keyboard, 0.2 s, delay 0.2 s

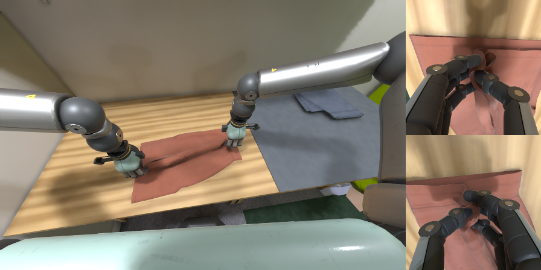R 132 529 364, -1 100 4, 12 4 -99, 3, tips 0 -10 144, 23 -4 143, 0 11 147, -23 -3 145. L -249 506 222, -1 100 7, -12 -7 99, 3, tips 0 10 143, 23 1 144, 0 -10 148, -23 1 145. Base. Head -3 52. Camera 574, 0 79 61, 100 0 0

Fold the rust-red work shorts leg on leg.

R> f3 s2 x3 L> d1 f11 s10 k1 x3
